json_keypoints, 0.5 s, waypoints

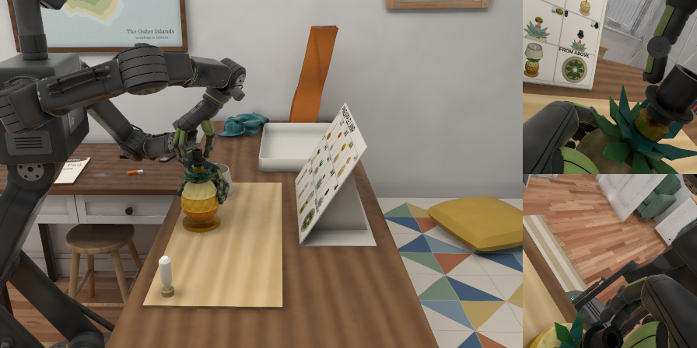R 421 -109 209, 0 2 -100, -95 -30 0, 36, tips 15 21 124, 24 72 125, 6 72 125, -10 40 66, -21 39 59. L 428 -105 97, -23 -85 -47, -97 26 1, 92, tips 16 11 124, 21 -95 125, 5 -98 126, -12 -97 122, -28 -93 107. Base. Camera 458 -1341 650, 10 92 -38, 99 -11 -1
{"right": {"points": [421.5, -111.4, 329.4, 447.9, -101.1, 209.6, 394.9, -117.7, 209.3], "thumb": [15.1, 21.3, 124.4], "index": [23.8, 71.6, 125.3], "middle": [6.1, 72.1, 125.3], "ring": [-10.3, 40.5, 65.8], "little": [-21.1, 39.0, 59.4]}, "left": {"points": [455.3, -2.9, 152.8, 373.3, -90.9, 97.1, 481.8, -119.8, 96.4], "thumb": [15.7, 10.6, 123.5], "index": [21.5, -95.1, 125.5], "middle": [4.6, -98.3, 126.3], "ring": [-11.8, -97.4, 122.1], "little": [-27.8, -93.3, 107.5]}, "base": [0.0, 0.0, 0.000]}

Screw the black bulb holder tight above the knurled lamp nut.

{"right": {"points": [422.4, -111.5, 329.8, 425.9, -83.1, 209.9, 419.5, -138.4, 209.6], "thumb": [14.9, 20.8, 124.4], "index": [23.9, 72.5, 125.4], "middle": [6.1, 72.0, 125.3], "ring": [-10.4, 40.2, 65.3], "little": [-20.7, 39.0, 59.5]}, "left": {"points": [454.4, -3.7, 150.5, 380.3, -93.8, 94.4, 474.0, -118.5, 94.0], "thumb": [12.5, -18.4, 127.8], "index": [21.2, -73.9, 126.6], "middle": [5.6, -88.4, 126.3], "ring": [-11.6, -93.3, 122.8], "little": [-27.8, -93.2, 107.5]}, "base": [0.2, -0.5, 0.000]}
